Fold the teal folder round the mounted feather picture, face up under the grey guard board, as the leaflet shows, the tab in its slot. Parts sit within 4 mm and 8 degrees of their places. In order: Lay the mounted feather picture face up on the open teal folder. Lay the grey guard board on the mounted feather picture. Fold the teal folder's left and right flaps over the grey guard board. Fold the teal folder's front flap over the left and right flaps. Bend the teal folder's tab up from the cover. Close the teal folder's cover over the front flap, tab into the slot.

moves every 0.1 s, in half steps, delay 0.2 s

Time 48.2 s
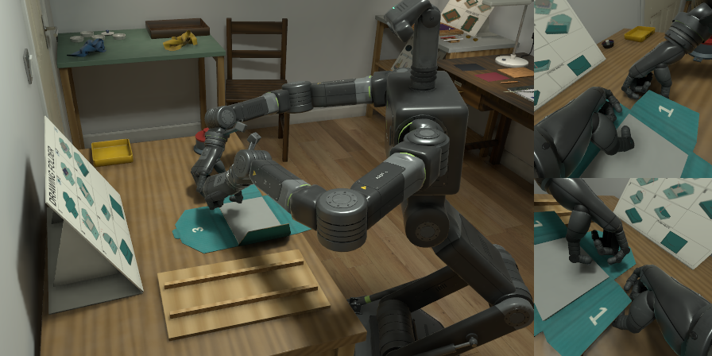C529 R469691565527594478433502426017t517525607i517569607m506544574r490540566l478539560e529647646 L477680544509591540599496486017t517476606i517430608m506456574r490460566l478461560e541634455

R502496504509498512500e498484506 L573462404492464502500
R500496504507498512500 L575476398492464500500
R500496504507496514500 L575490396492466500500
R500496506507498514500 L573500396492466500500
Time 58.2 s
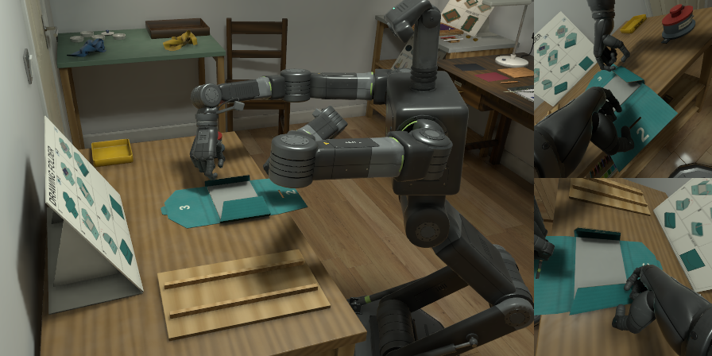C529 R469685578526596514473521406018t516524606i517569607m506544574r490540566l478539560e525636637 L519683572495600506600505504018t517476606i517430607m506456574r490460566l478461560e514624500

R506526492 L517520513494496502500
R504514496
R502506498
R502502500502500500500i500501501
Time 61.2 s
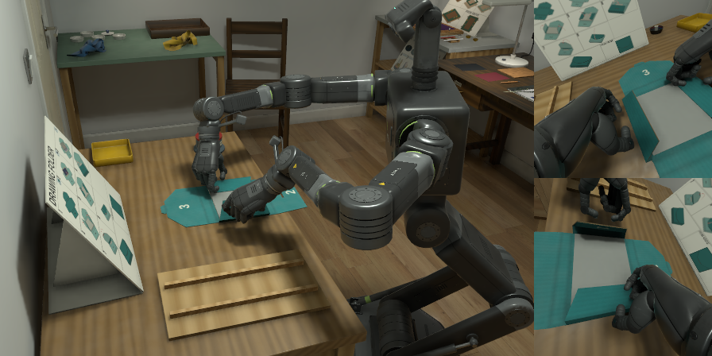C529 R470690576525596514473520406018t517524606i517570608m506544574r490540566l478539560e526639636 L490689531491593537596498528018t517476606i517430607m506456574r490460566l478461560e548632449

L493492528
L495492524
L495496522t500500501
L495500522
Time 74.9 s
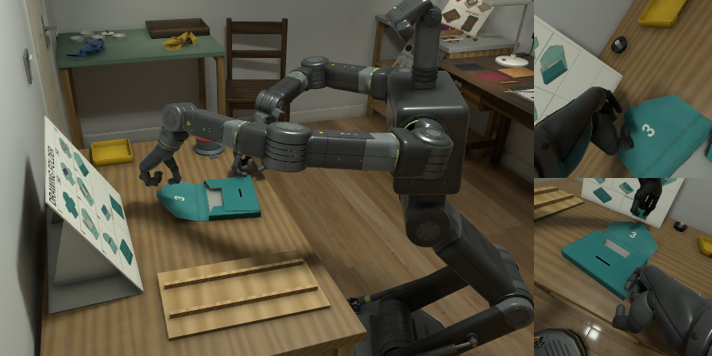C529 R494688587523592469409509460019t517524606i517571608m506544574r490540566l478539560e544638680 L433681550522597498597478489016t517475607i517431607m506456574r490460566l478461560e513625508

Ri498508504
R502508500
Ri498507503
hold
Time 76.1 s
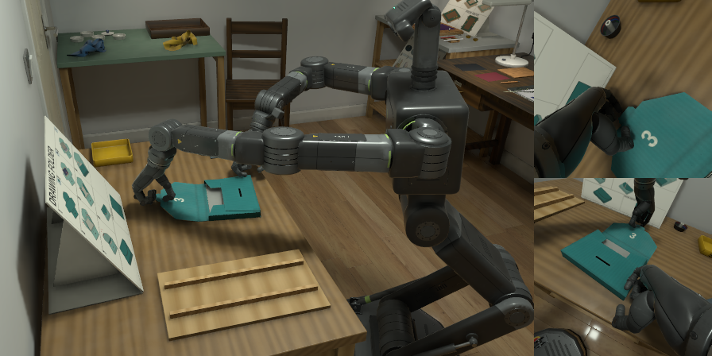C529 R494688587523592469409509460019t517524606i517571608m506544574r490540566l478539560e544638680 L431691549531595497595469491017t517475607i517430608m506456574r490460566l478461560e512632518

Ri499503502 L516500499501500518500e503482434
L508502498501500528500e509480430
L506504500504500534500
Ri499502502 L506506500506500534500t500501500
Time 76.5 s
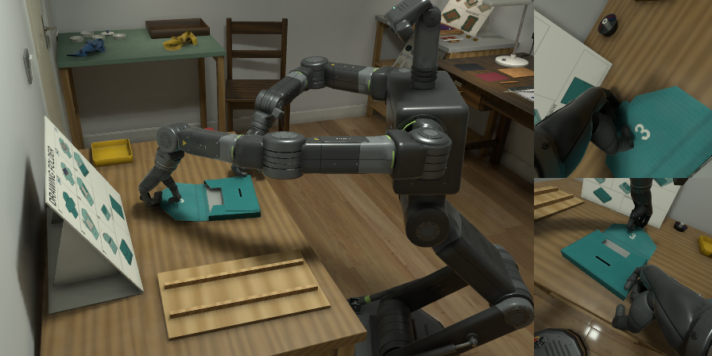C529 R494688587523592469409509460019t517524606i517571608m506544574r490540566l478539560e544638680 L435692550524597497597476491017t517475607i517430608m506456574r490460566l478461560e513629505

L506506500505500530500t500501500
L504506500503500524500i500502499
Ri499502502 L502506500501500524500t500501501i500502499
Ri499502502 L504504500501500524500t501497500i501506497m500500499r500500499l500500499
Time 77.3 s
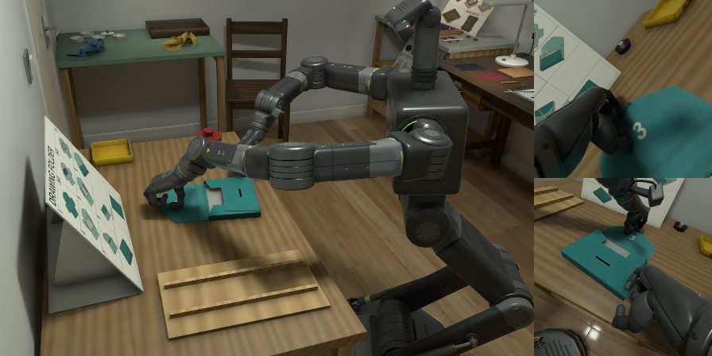C529 R494688587523592469409509460018t517524606i517570608m506544574r490540566l478539560e544638680 L434693550487599501599513491011t517471604i517433607m506456572r490460564l479461558e517627490

L516502503499500488500t500497498i500504499l500500498e498488508
L514500503499500480500t500504502i499497503m500500499r500500499l500500499
L514502501497500480500t499511504i498490505m500500502r500500502l500500502
L510504496497500486500t499513505i498487505m500500505l500501503
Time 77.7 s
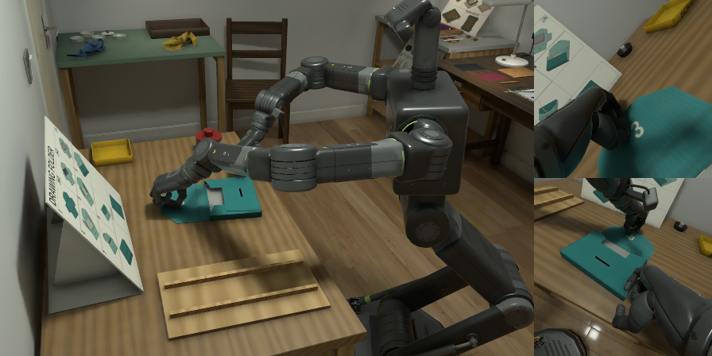C529 R494688587523592469409510460018t517524606i517570608m506544574r490540566l478539560e544638680 L436693550488599502599512491000t518460601i519445602m506456569r490460561l479461555e517626490

L505504486t499511504i498487505
Ri499501502 L502500468t500507502i498488504m500500502r500500502l500500502
L498498450t500504500i498488504m500500501
L484498457500500494500i498491503r500500502
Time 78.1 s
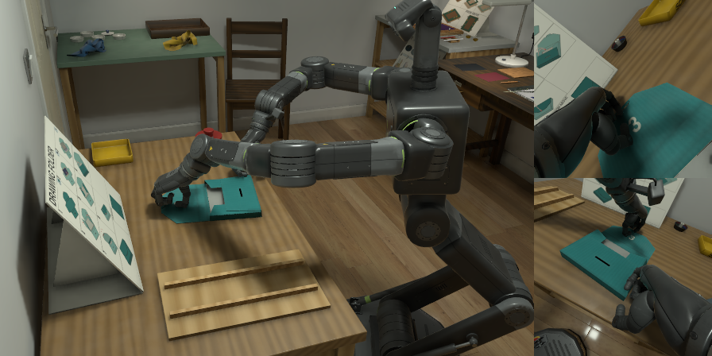C529 R494688587523592469409509460018t517524606i517571608m506544574r490540566l478539560e544638680 L439693550496600501599504490011t517473607i518437605m507456574r490460564l479461558e517625490

L473496473500500490500l500500501
L474494495497500480500i500501500
L482492505497498470500i501504498
L493492512496500462500i501505498
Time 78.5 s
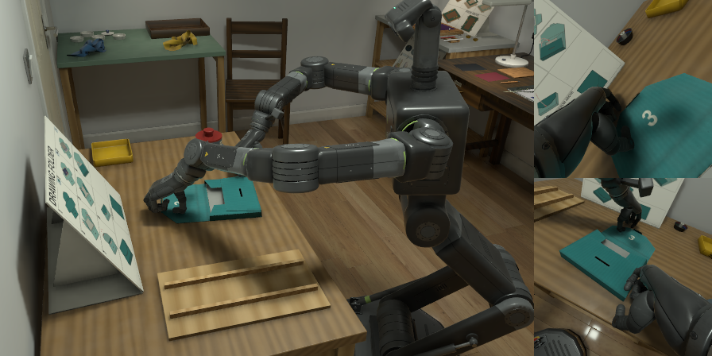C529 R493688587523592469409510460018t517524606i517569608m506544574r490540566l478539560e544638680 L435693542501600500600499491020t517476606i516425609m506457574r490460566l479461559e517626490

L497492516496500464500
L501496514499502476500
Ri499502501 L502496508500500490500
hold
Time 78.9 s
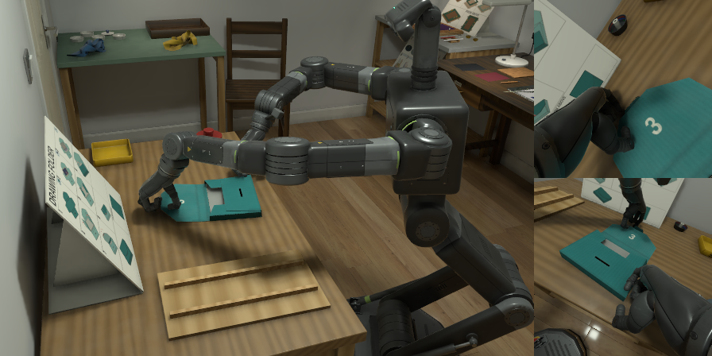C529 R494688587523592469409509460018t517524606i517569608m506544574r490540566l478539560e544638680 L434692545524597498597476491018t517476606i517430607m506457574r490460566l478461560e513629504

hold
hold
L512496503500500496500
L522492507500500492500
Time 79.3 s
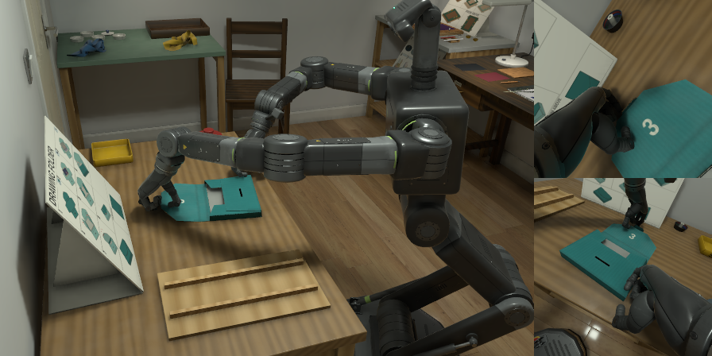C529 R494688587523592469409510460018t517524606i517570608m506544574r490540566l478539560e544638680 L434692545526597498596474491018t517476606i517430607m506457574r490460566l478461560e513629504

L527478511500500496500
Ri499501502 L524462509e505470482
L528434509500500504500e513450469
L540414508500500506500
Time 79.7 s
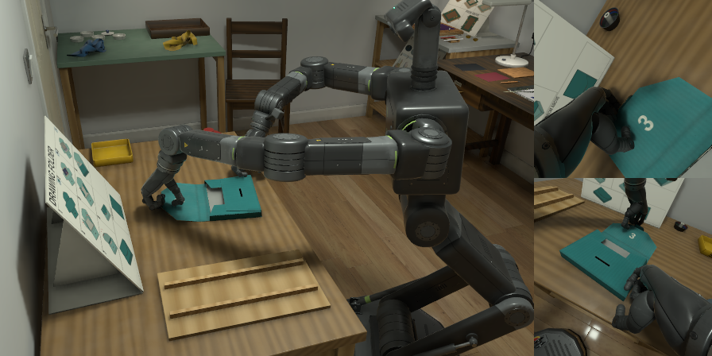C529 R494688587523592469409510460018t517524606i517570607m506544574r490540566l478539560e544638680 L438690546528596498595472491018t517476606i517430607m506457574r490460566l478461560e514626502

L559404509500500508500
L577412512500500510500
L591430516501500512500i500501500
L599448517501500512500e535454444
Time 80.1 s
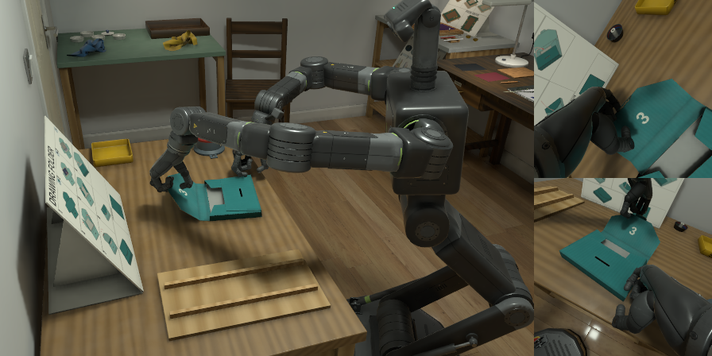C529 R494688587523592469409510460018t517524606i517569608m506544574r490540566l478539560e544638680 L446675548524597498597476491018t517476606i517430608m506457574r490460566l478461560e518614492

L607470521503500514500e534462448
L613488521503500518500e532470454
Ri499502501 L611512521503500518500i500502500
L605534519501500514500
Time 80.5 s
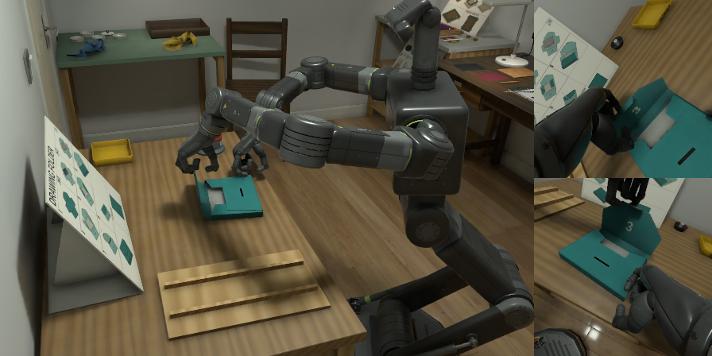C529 R494688587523592469409510460018t517524606i517569608m506544574r490540566l478539560e544638680 L465666551514599499599486492018t517476606i517430608m506457574r490460566l478461560e525607481

L585548516500500508500
L563550513
Ri499502502 L534536508
L514516503
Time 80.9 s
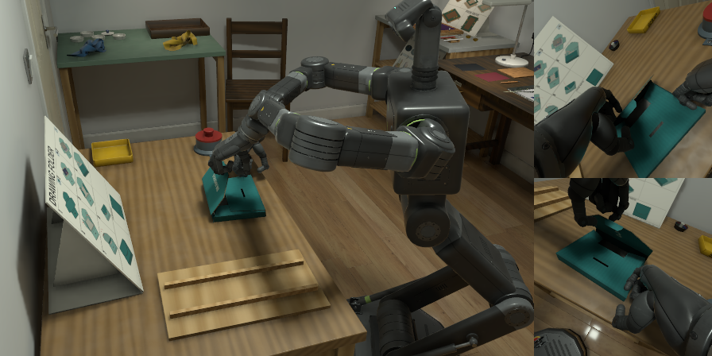C529 R494688587523592469409510460018t517524606i517569607m506544574r490540566l478539560e544638680 L482672555504600500600496492017t517476606i517431608m506457574r490460566l478461560e526608477

hold
hold
Ri499503502 Li500500499
hold
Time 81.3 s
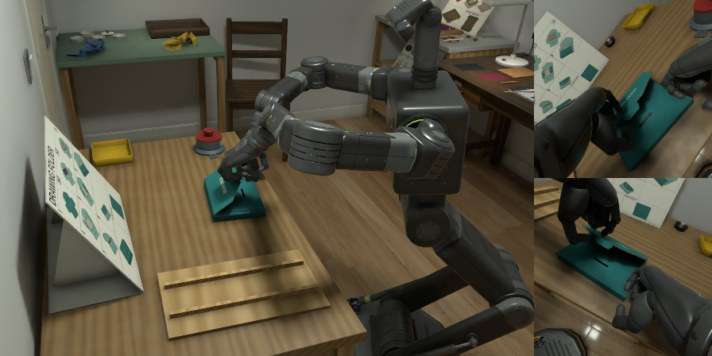C529 R494688587523592469409510460018t517524606i517569607m506544574r490540566l478539560e544638680 L485676555505600500600495492017t517476606i517431608m506457574r490460566l478461560e526609478

L504508500500498500500
L510528498500492502500e494506506
L508542496500490506500i500500501
L496542496501494512500i500499501
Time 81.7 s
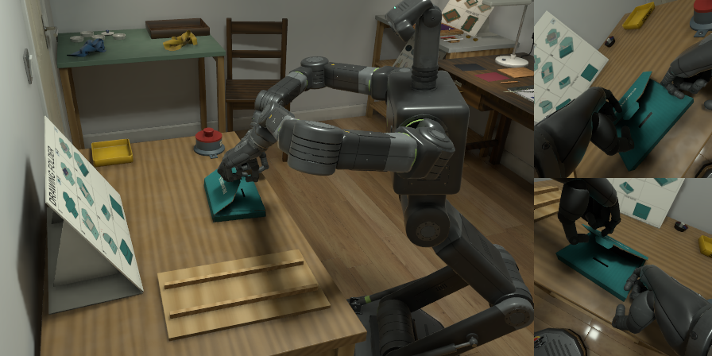C529 R494688587523592469409510460018t517524606i517569607m506544574r490540566l478539560e544638680 L485677555505600500600495493017t517476606i517431607m506457574r490460566l478461560e526610478

L488532497501498514500
L488524497501500514500
L494516498498500510500i499498501
L498508498t499499500i499498502
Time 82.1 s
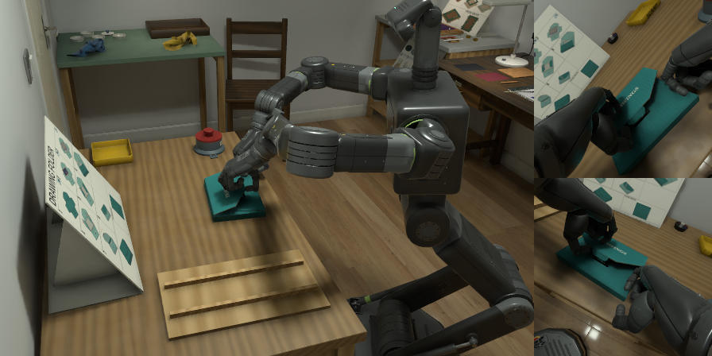C529 R494688587523592469409510460018t517524606i517569608m506544574r490540566l478539560e544638680 L484684555498600500600502496018t517477606i517432607m506457574r490460566l478461560e524613479

L500502498500498502500
L500500498
hold
Lt499498499
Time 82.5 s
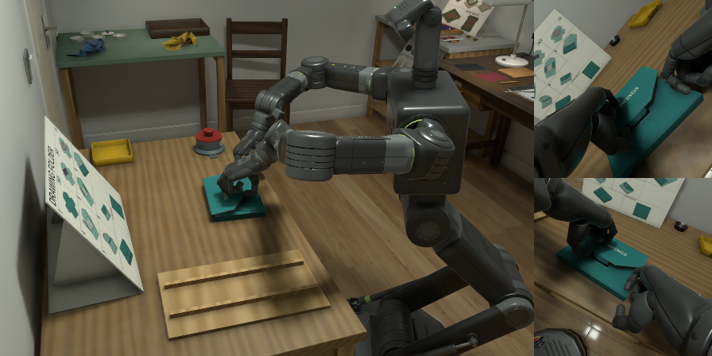C529 R494688587523592469409510460018t517524606i517570608m506544574r490540566l478539560e544638680 L484686554494600500600506497018t517476607i517431607m506457574r490460566l478461560e524614479

hold
hold
L500502500
L500504500500500502500t500498499
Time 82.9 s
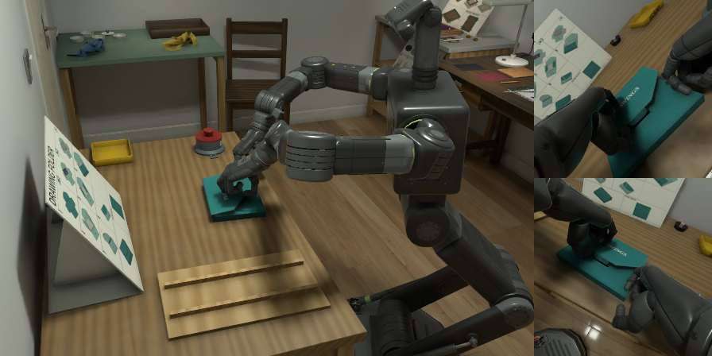C529 R494688587523592469409510460018t517524606i517570608m506544574r490540566l478539560e544638680 L484686554494600500600506497018t517476607i517430608m506457574r490460566l478461560e524614479

L502506500
L502506500t500500499i499497501
L502506500500500496500t500501499i499496501
L504504500500500492500t500502500i499496501
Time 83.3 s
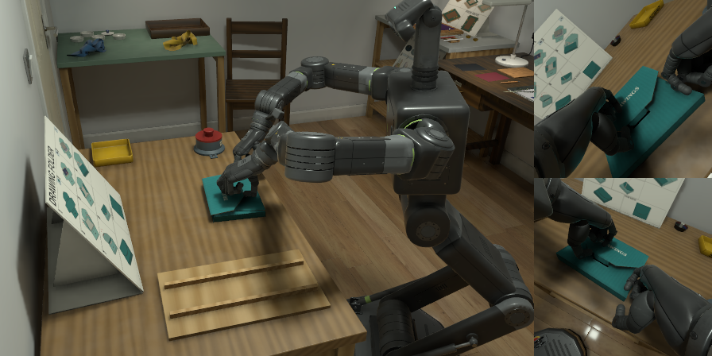C529 R494688587523592469409510460018t517524606i517569608m506544574r490540566l478539560e544638680 L484686554493600500600507497017t517476606i517430608m506457574r490460566l478461560e524615479

L506502502500502490500t499504500i499495500
L506502502499502488500i499495501
L504502500499500486500t500502500
L502502500499500486500
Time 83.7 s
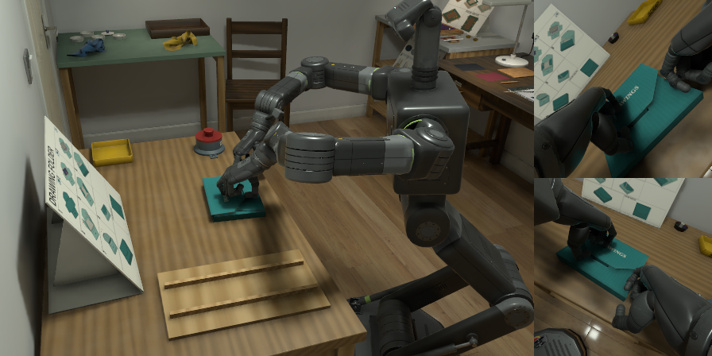C529 R494688587523592469409510460018t517524606i517569608m506544574r490540566l478539560e544638680 L484688554498600500600502496022t516479606i516426608m506457574r490460566l478461560e524615479

L502504500500500490500
L502502500500500496500t500500501e500492502
L502494500500500504500i500499501
Ri499503503 L502486500500500510500
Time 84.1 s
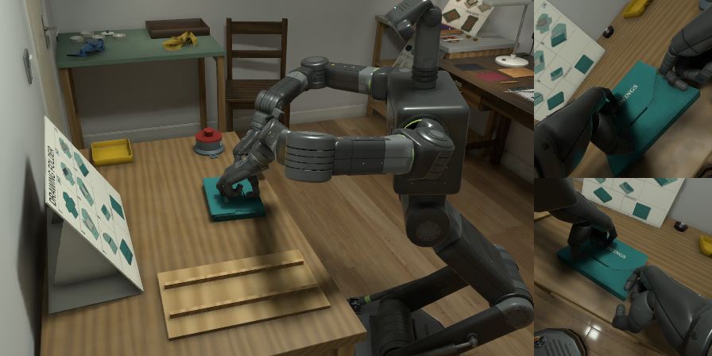C529 R494688587523592469409510460018t517524606i517569608m506544574r490540566l478539560e544638680 L485688554505600500600495497024t516480606i516425608m506457574r490460566l478461560e524614479

L502486500i500501500
Li500502499
L502496500500500502500
Ri499503502
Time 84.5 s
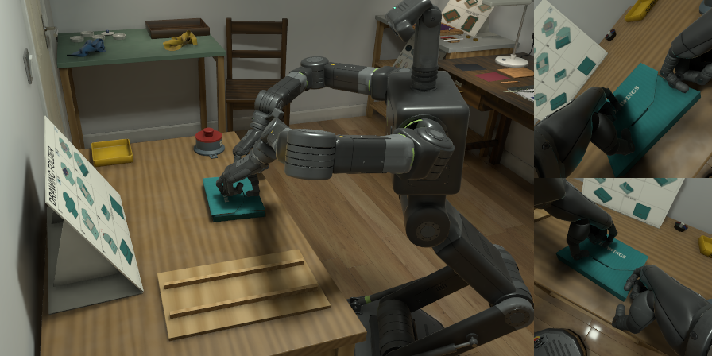C529 R494688587523592469409509460018t517524606i517569608m506544574r490540566l478539560e544638680 L485686554501600500600499497025t516480607i516424609m506457574r490460566l478461560e524613479

Li500501500
hold
R502498502 L502488500
R504478502 L502470500
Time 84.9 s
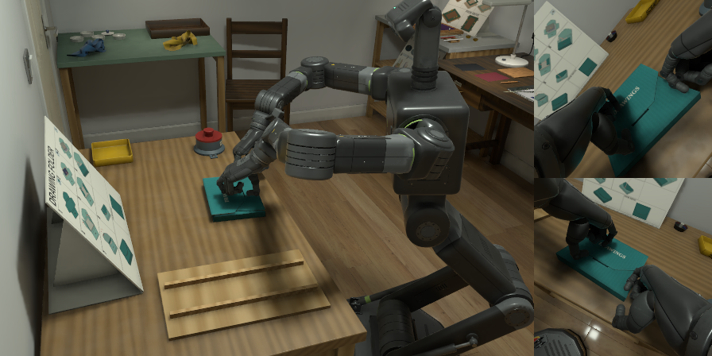C529 R494688587523592469409509460018t517524606i517569608m506544574r490540566l478539560e544638680 L485686554500600500600500496023t516480607i516427608m506457574r490460566l478461560e524613479

R500456504i499503501 L506448492504500498500t501496500i501504500
R496436506502496500500i500500499 L513430475514500495500t501496499i501504499m500500499l500500499
R491434514502494502500i500498498 L526428451522498493500t500498500i500502500m499500500l501500500
R483436523502494502500e502466504 L537440430526498493500t500498499i500503499e581502398
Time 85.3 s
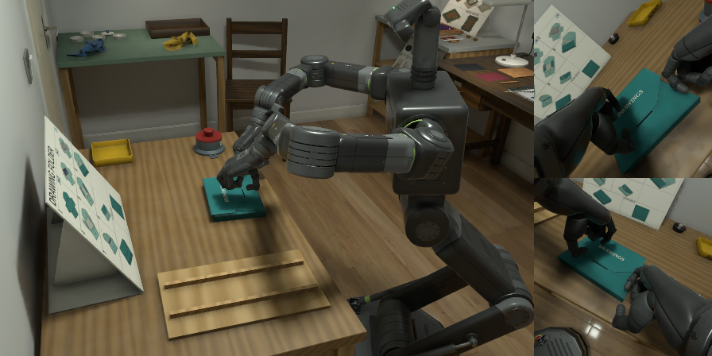C529 R493682588524592470409511460019t517524606i516572609m506544574r490540566l478539560e544635680 L485678553501600503600499497019t517477607i517430608m506457574r490460566l478461560e527610475

R476446533502494502500i500498499 L544460418526498491500t500492497i501508497m500500498r500499498l500499498e595514391
R468456542502494500500 L548476412526500491500t500501500i500501500m500500501r499500500l499500500
R464466548502494500500 L548484412526500491500t500501501i499498501l500500501
R460472550502494502500 L548488412526500491500i499496502l500500501
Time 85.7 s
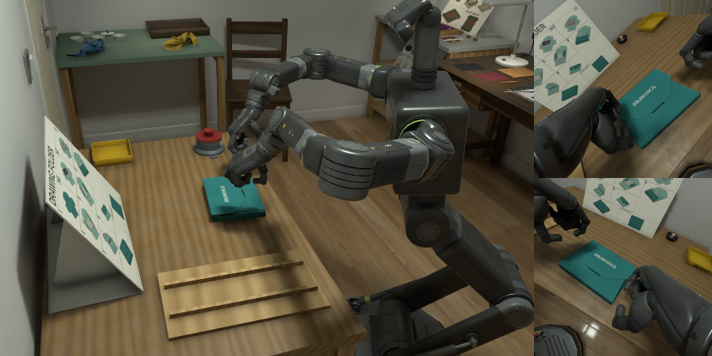C529 R489671593524593472411510456018t517524606i517570608m506544574r490540566l478539560e545630682 L493669539506598520600494497011t517472605i518435606m506457573r490460565l478461558e544613455

R470480541502494502500 L539492430522498493500r500500501
L522496461
R496496510 L508498490504500498500
R500500504
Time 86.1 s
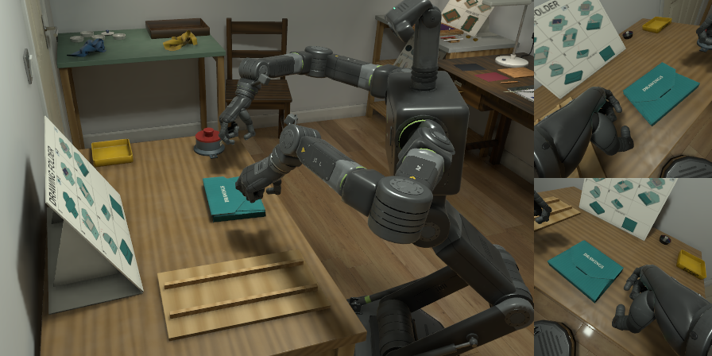C529 R483667601525593474412510453018t517524606i517570608m506544574r490540566l478539560e545630682 L500668525510593534599490497017t517475607i517431608m506457575r490460566l478461559e563622442

hold
hold
hold
R504498500
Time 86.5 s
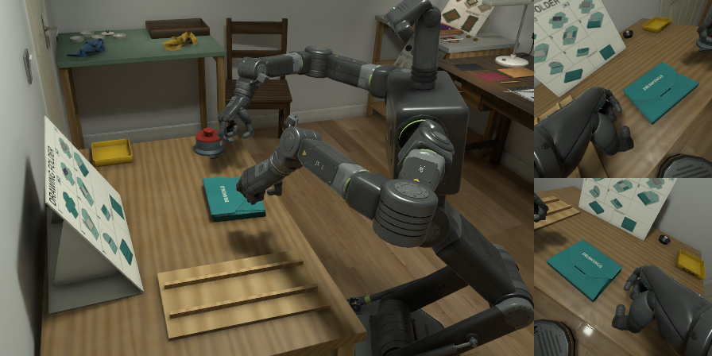C529 R483667601525593474412510453018t517524606i517570608m506544574r490540566l478539560e545630682 L500668526511593534599489497017t517475607i517431608m506457575r490460566l478461559e563622442

hold
R502498500
R502498500
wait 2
R495506484504512496500
R487514471508526490500
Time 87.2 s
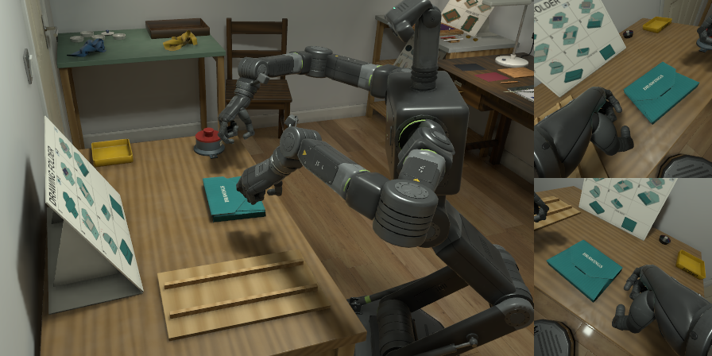C529 R483667601525593474412510453018t517524606i517570608m506544574r490540566l478539560e545630682 L500668526511593534599490497017t517475607i517431608m506457575r490460566l478461559e563622442

R482522459509532486500
R482526461509534486500
R486530463509534486500
R486532467509534488500e470488451
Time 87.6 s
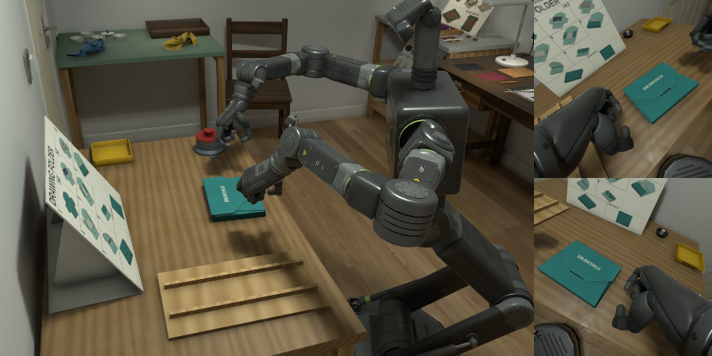C529 R480671595528593474407519468018t517524606i517570608m506544574r490540566l478539560e540628675 L500668526511593534599490497017t517475607i517431608m506457575r490460566l478461559e563622442

R489536471509532486500e472492451
R489540475509532488500e474494451
R491544480509532486500e478504455
R493546486509534486500
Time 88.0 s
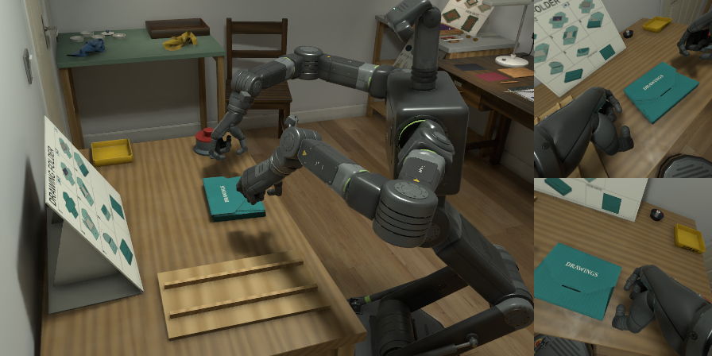C529 R477677588531591474405529490018t517524606i517570608m506544574r490540566l478539560e534626666 L500668525511593534599490497017t517475607i517431608m506457575r490460566l478461559e563622442

R496548490509534486500
R500546494509530488500
R502530490506520498500
R505516486504510506500
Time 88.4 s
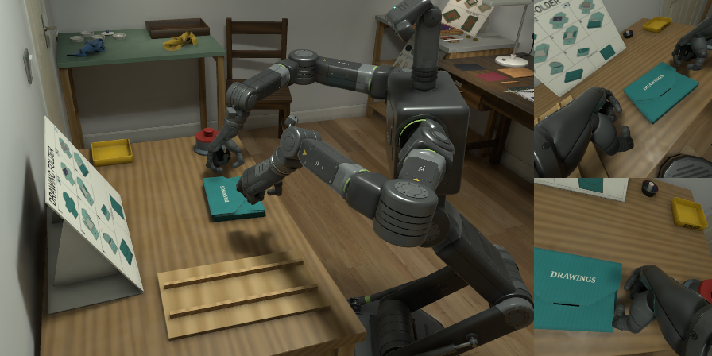C529 R476687585534590472409538513018t517524606i517570608m506544574r490540566l478539560e531628658 L500668525511593534599490497017t517475607i517431608m506457575r490460566l478461559e563622442

R505506484505502522500
R505502488508500534500
R504502494508498540500
R504504496508498538500t501501501e502488506
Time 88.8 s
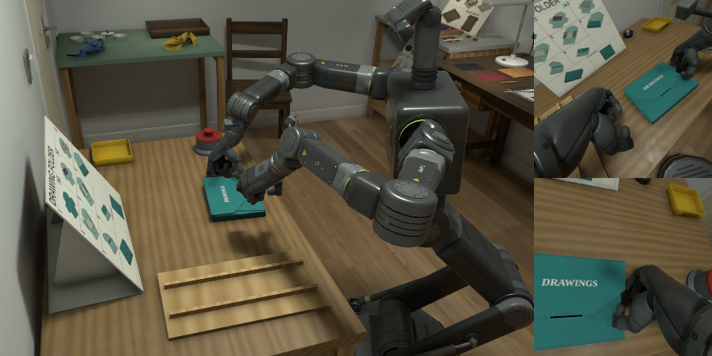C529 R476690583526593474407531520018t516524606i517570608m506544574r490540566l478539560e531628657 L500668526511593534599490497017t517475607i517431608m506457575r490460566l478461559e563622442

R502506498505500526500
Ri500499499
Rt502500502
hold
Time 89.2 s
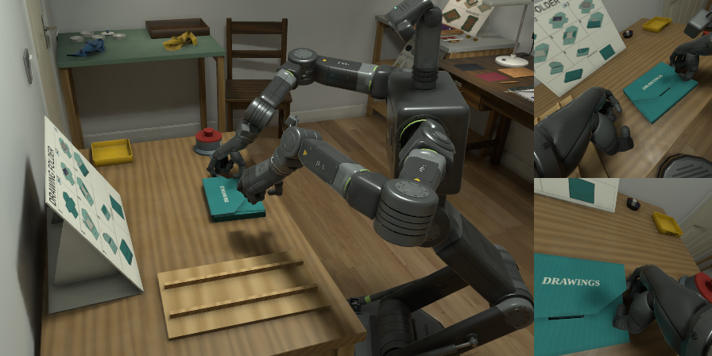C529 R475690582506597478403510521017t516525605i517570608m506544574r490540566l478539560e531626658 L500668526511593534599490497017t517475607i517431608m506457575r490460566l478461559e563622442

Rt503500503
hold
Rt503499503 L493514524496508498500
Rt503499503 L481540561494518492500
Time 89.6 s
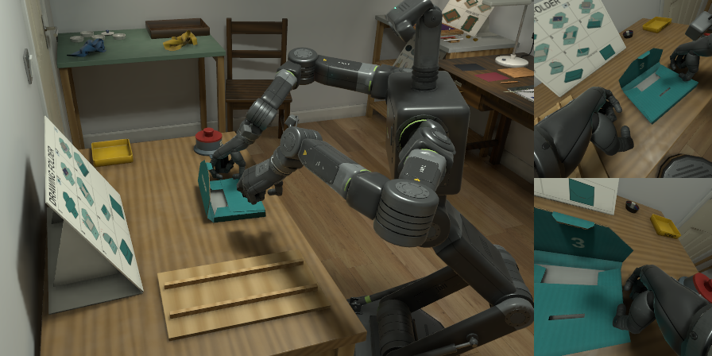C529 R475690582505597478403510521017t516525605i517569607m506544574r490540566l478539560e531626659 L500668526511593534599490497017t517475607i517431608m506457575r490460566l478461559e563622442

Rt503499503 L464562590489528488500
L451568596489532488500e382478580
L434562583490532490500e390486589
Rt502499503 L417554564490532490500e404494589
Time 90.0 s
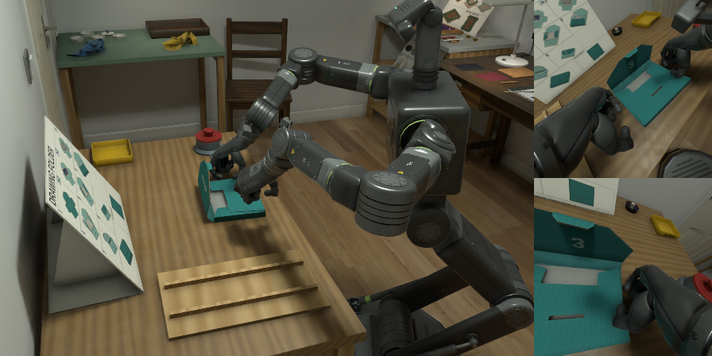C529 R475690582505597478403510521017t517525606i517569607m506544574r490540566l478539560e531626659 L496676537520594528597484485017t517475607i517431608m506457575r490460566l478461559e546618452

L420540538492524492500
Rt502499504 L435526513
Rt502499504 L464518498
R504508500500500500500 L486524495
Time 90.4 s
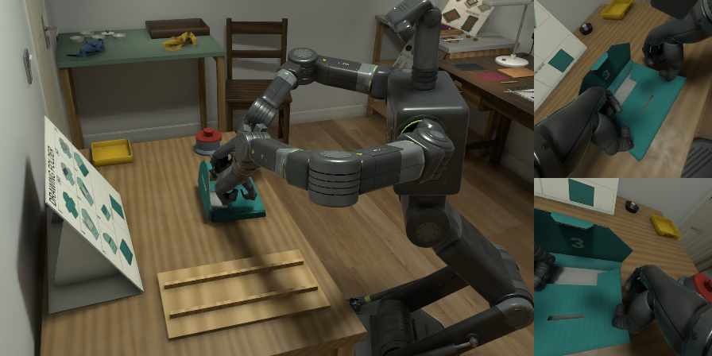C529 R475690582505597478403510521017t517524606i517569607m506544574r490540566l478539560e531626659 L482686547530594517592476468017t517475607i517431608m506457575r490460566l478461559e531619466

R504498500 L498522498
R502482500
R502474494500490498500t501498503 L500502500
R499476488500474498500t499499500
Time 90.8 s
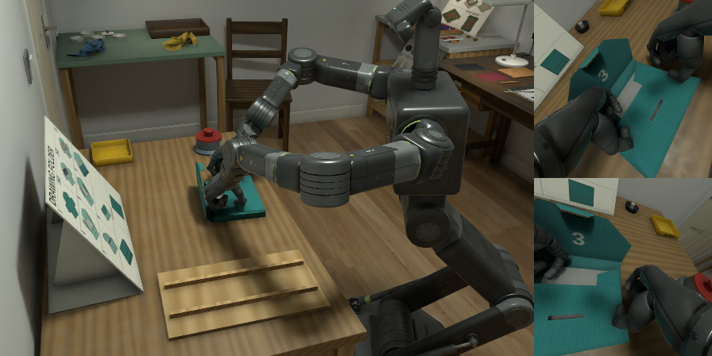C529 R475689582506597478403510521017t518525608i517569607m506544574r490540566l478539560e531626659 L479690547530594517592477468017t517475606i517431608m506457575r490460566l478461559e530621467

R499486484500462496500t498500497
R497492484500456494500
R497492482500456494500t499501498
R497494480500456494500e495504488 Lt499501500
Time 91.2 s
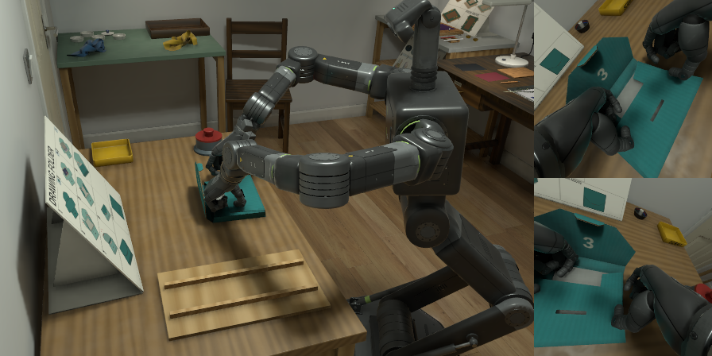C529 R475686580511597479401512504018t518524608i517569607m506544574r490540566l478539560e531625659 L479690547530594517592477468017t517475606i517431608m506457575r490460566l478461559e530621467

R497494480500458494500
R497496480498456494500
R499498480498456494500
R499502480500456494500
